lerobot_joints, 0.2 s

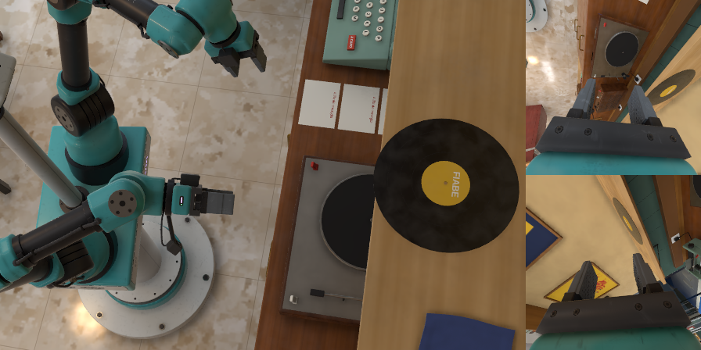R joints -28 -10 104 102 -33 -4, 483 -198 1419, 98 -1 -18, -16 41 -90, 58. L joints -40 10 81 -23 80 126, 508 111 1411, 37 -14 -92, 93 -1 37, 53. Camera 651 -642 2723, -7 36 -93, 100 4 -6
{"right_j1.pos": -28.2, "right_j2.pos": -10.5, "right_j3.pos": 104.5, "right_j4.pos": 101.7, "right_j5.pos": -32.6, "right_j6.pos": -3.8, "right_grip.pos": 62, "left_j1.pos": -40.0, "left_j2.pos": 9.8, "left_j3.pos": 81.3, "left_j4.pos": -22.8, "left_j5.pos": 79.6, "left_j6.pos": 126.4, "left_grip.pos": 56}

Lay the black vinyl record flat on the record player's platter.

{"right_j1.pos": -22.1, "right_j2.pos": -9.0, "right_j3.pos": 105.7, "right_j4.pos": 90.1, "right_j5.pos": -16.7, "right_j6.pos": 0.3, "right_grip.pos": 51, "left_j1.pos": -40.0, "left_j2.pos": 14.1, "left_j3.pos": 79.1, "left_j4.pos": -25.2, "left_j5.pos": 76.6, "left_j6.pos": 126.5, "left_grip.pos": 47}
